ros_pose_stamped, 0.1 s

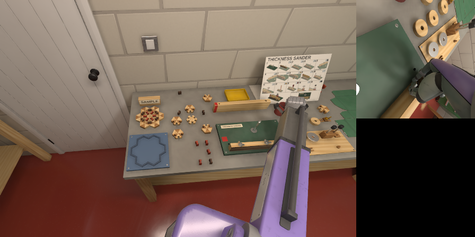R 631 -172 45, -55 28 -79, 32 -80 -50, 0, tips 16 36 121, 17 63 122, 7 31 72, -7 28 64, -17 30 57. Base. Camera 26 196 831, 57 20 -80, 33 -94 0
pose: {position: {x: 0.6306, y: -0.1716, z: 0.0453}, orientation: {x: -0.917, y: -0.230, z: 0.248, w: 0.213}}
gripper: {position: 0.0000}
thumb: {thumb_x: 0.0163, thumb_y: 0.0364, thumb_z: 0.1213}
index: {index_x: 0.0173, index_y: 0.0626, index_z: 0.1224}
middle: {middle_x: 0.0070, middle_y: 0.0313, middle_z: 0.0721}
ring: {ring_x: -0.0074, ring_y: 0.0278, ring_z: 0.0640}
little: {little_x: -0.0170, little_y: 0.0304, little_z: 0.0568}
base: {forward: 0.0000, left: 0.0000, turn_left: 0.000}

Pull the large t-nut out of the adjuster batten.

pose: {position: {x: 0.6301, y: -0.1712, z: 0.0433}, orientation: {x: -0.916, y: -0.230, z: 0.249, w: 0.215}}
thumb: {thumb_x: 0.0174, thumb_y: 0.0533, thumb_z: 0.1143}
index: {index_x: 0.0189, index_y: 0.0463, index_z: 0.1174}
middle: {middle_x: 0.0069, middle_y: 0.0315, middle_z: 0.0707}
ring: {ring_x: -0.0085, ring_y: 0.0286, ring_z: 0.0635}
little: {little_x: -0.0162, little_y: 0.0301, little_z: 0.0581}
